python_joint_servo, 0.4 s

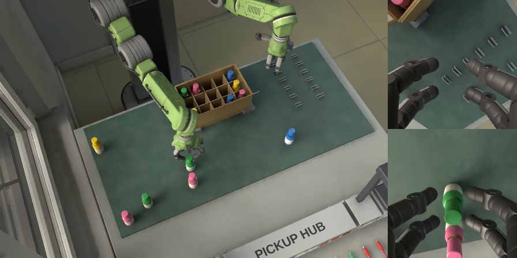R joints -11 44 7 41 144 111 80, 646 -88 119, 0 0 -100, 26 96 0, 31, tips 19 -23 146, 18 23 147, -18 24 147, -18 -23 147. L joints 20 -12 76 49 120 148 54, 484 347 231, 0 0 -100, -71 71 0, 30, tips 18 23 147, 18 -23 147, -18 -24 147, -18 24 147. Torso joints 817. Base. Camera 1333 -285 1647, -45 15 -88, 39 92 -4
right.servo_j([-0.192, 0.760, 0.119, 0.713, 2.507, 1.942, 1.398])
right.gripper.move(0.031)
right.move_thumb(0.019, -0.023, 0.146)
right.move_index(0.018, 0.023, 0.147)
right.move_middle(-0.018, 0.024, 0.147)
right.move_ring(-0.018, -0.023, 0.147)
left.servo_j([0.354, -0.210, 1.325, 0.859, 2.089, 2.585, 0.950])
left.gripper.move(0.030)
left.move_thumb(0.018, 0.023, 0.147)
left.move_index(0.018, -0.023, 0.147)
left.move_middle(-0.018, -0.024, 0.147)
left.move_ring(-0.018, 0.024, 0.147)
torso.move(0.817)
base.move(0.000, 0.000, 0.000)

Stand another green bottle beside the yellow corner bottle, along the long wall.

right.servo_j([-0.191, 0.794, 0.058, 0.668, 2.564, 1.834, 1.441])
right.move_index(0.018, 0.023, 0.146)
right.move_ring(-0.018, -0.024, 0.147)
left.servo_j([0.354, -0.211, 1.326, 0.859, 2.089, 2.586, 0.950])
left.move_thumb(0.018, 0.024, 0.147)
left.move_index(0.018, -0.024, 0.147)
left.move_ring(-0.018, 0.023, 0.147)
